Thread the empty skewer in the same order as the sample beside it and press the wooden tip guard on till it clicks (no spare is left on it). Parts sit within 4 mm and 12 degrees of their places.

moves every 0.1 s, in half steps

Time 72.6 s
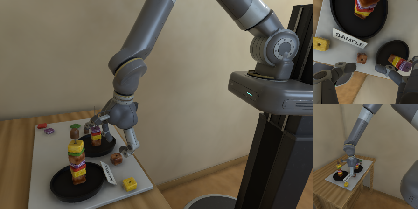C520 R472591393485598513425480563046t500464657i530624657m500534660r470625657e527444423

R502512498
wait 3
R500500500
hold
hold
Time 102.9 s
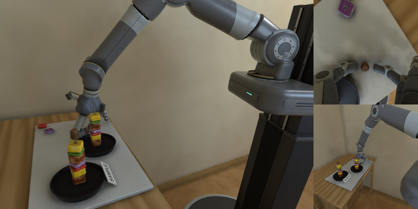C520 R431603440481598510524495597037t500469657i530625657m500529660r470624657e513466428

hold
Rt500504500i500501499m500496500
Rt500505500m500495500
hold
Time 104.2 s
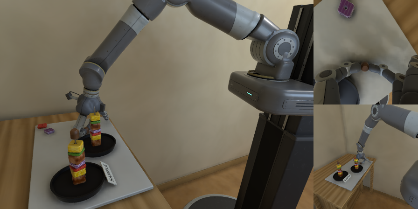C520 R431603440481598510524495597017t500477657i530622660m500517659r470624658e514466428

R500498500t500516491i500492506m500475484r500493506
R500486500t500517492i500493505m500475485r500492506
R502470498i500495503r500492506
R507448492i500499501r500492506
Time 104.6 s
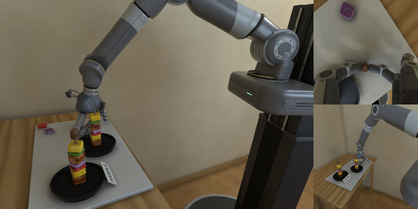C520 R431600439481598510524495597015t500478657i530607671m500516659r470614665e515464428

R511428487m500474485r500492505
R520416477498502498500i500503498m500474484r500492505
R527414466r500492505e541434491
R529414458r500492505
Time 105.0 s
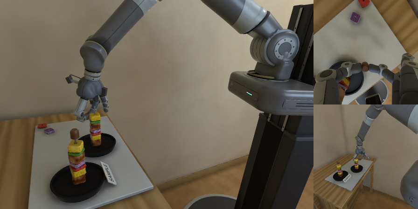C520 R435583435481598509524495597015t500478657i530607671m500516659r470605671e522450426

R530418452500500500500
R532420446
R536424445
R540434447
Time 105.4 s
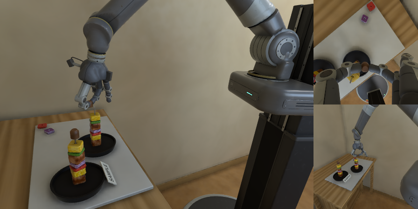C520 R442565423480598509524496597015t500478657i530606672m500516659r470599675e533437420

R542446449502500498500
R538464455
R531482466
R517496481500498498500
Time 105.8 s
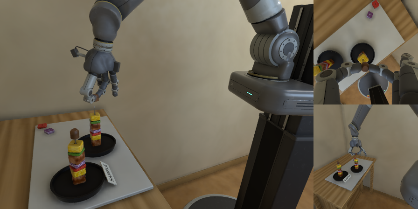C520 R450557414481598510524495597015t500478657i530606672m500516659r470599675e542430415

hold
R502502498
hold
hold
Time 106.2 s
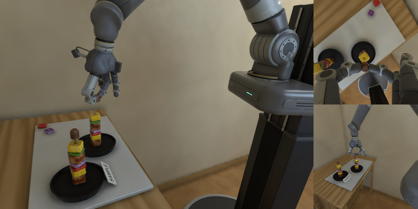C520 R451557413481598510523494597015t500478657i530606672m500516659r470599675e542430415

hold
hold
R496500500
R492502501
R490504501
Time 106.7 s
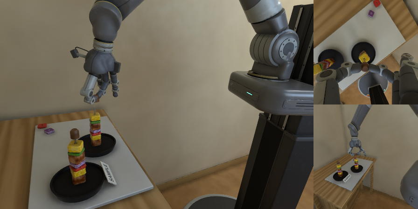C520 R450557413481598510523494597015t500478657i530606672m500516659r470599675e542430415

R490506501
R492510501
R496512502
R498514500
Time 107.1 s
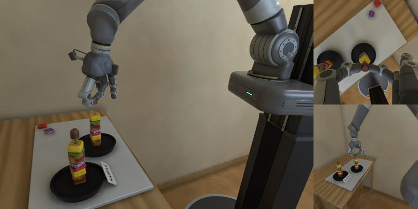C520 R449560413481598510523494597015t500478657i530606672m500516659r470599675e540432415

R500512500
R500512500
R500512500
R500512500
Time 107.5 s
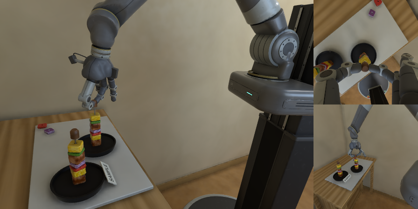C520 R449562413481598510524494597015t500478657i530606672m500516659r470599675e539433414

R502510500
hold
hold
hold
R500508500
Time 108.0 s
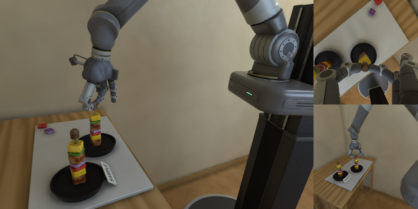C520 R449563413481598510523494597015t500478657i530606672m500516659r470599675e538434414

R500516500
R500520500
R500518500
R500518500
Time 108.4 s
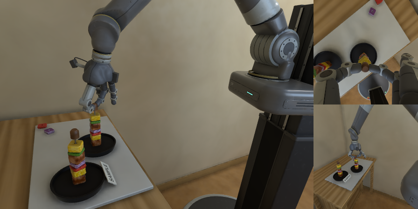C520 R449565413481598510523495597015t500478657i530606672m500517659r470599675e537435414

hold
hold
R500508500
R500502500
R498498500
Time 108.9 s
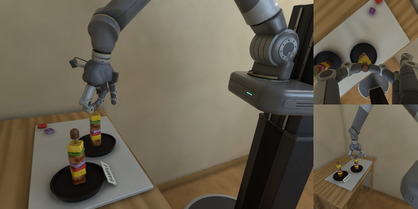C520 R449565413481598510523495597015t500478657i530606672m500517659r470599675e537434414

R498492500
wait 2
R498498500t500512494i500501499m500479489
R498500500t500504498i500501500m500492497
Rt500499500m500500501
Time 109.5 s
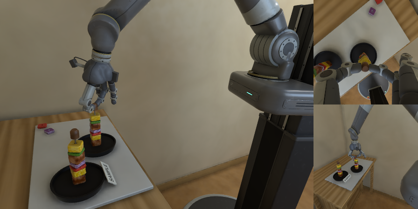C520 R449565413481598510523495597015t500478657i530604673m500517660r470599675e537434414

Rt500498500i500502499m500501500
R498500500t500497500m500503500
R500496500t500496500i500499501m500503499
R504486502500500502500t500488500i500508494m500512499r500512492e509490509
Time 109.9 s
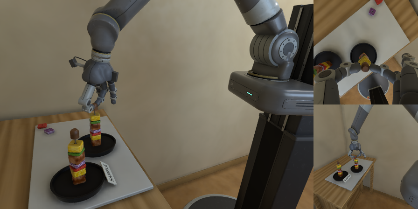C520 R448565413481598510523494597021t500475657i530606671m500520660r470599675e537434414

R510474507502500504500t500491501i500509493r500515491e521478510
R524460522503500512500t500494500i500515488r500516490
R541454535504500522500i500514489r500515489
R555458546508498529500m500501501
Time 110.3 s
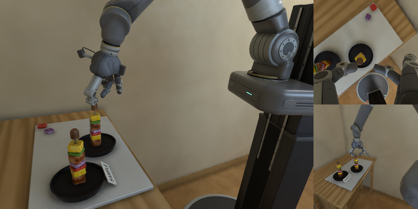C520 R453557418472595512524495597040t500467657i530615665m500531659r470617664e547426416

R558466551510498531500i500506495
R549478540506500525500i500505496r500505496
R536488529505500518500i500505496r500505496
R528494526505500514500
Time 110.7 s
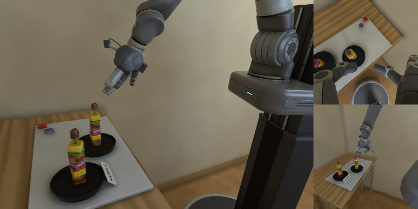C520 R464551427454587516524495597041t500467657i530620661m500531660r470623659e562418412

R528494524505500514500i500504496
R528494522505500514500r500502498
R525496520503500512500
R515498515503500510500
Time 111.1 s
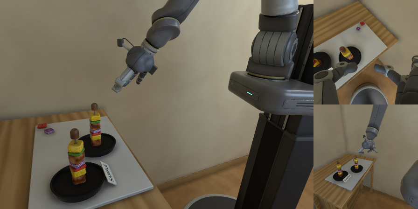C520 R470550432445582517524495597041t500467657i530624657m500531660r470623659e568417403

R507498511
R504500504
hold
hold
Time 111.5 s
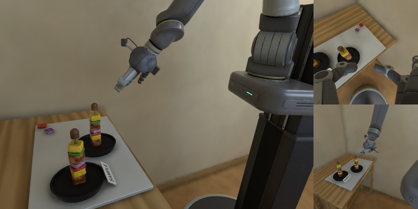C520 R471550433443580518524495597041t500467657i530624657m500531660r470623659e569418400

hold
hold
hold
hold
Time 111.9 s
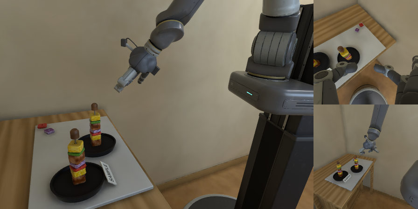C520 R471550433443580518524495597041t500467657i530624657m500531660r470623659e569418400

hold
hold
hold
hold
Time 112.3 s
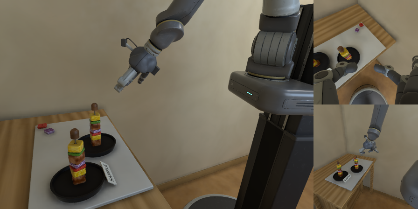C520 R471550433443580518524495597041t500467657i530624657m500531660r470623659e569418400

done
